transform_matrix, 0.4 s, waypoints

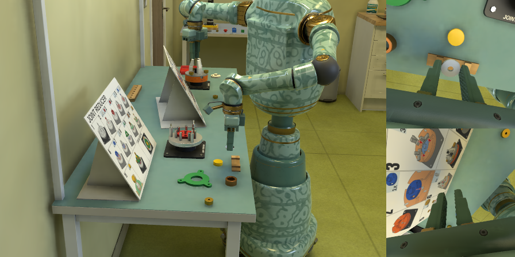R 328 -242 1080, -1 -1 -100, -97 -25 1, 15. L 477 313 899, 1 -1 -100, -51 -86 0, 30. Base. Camera 1261 1524 1538, -43 -82 -37, -89 46 2
right matrix: 0.253 -0.967 -0.007 0.328 -0.967 -0.253 -0.007 -0.242 0.005 0.009 -1.000 1.080; gripper: 0.015
left matrix: 0.858 -0.513 0.006 0.477 -0.513 -0.858 -0.008 0.313 0.010 0.004 -1.000 0.899; gripper: 0.030
base: 0.000 0.000 0.000

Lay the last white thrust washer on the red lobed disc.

right matrix: 0.253 -0.967 -0.008 0.328 -0.967 -0.253 -0.006 -0.242 0.004 0.009 -1.000 1.080
left matrix: 0.857 -0.515 0.003 0.523 -0.515 -0.857 -0.008 0.209 0.007 0.006 -1.000 0.940; gripper: 0.001
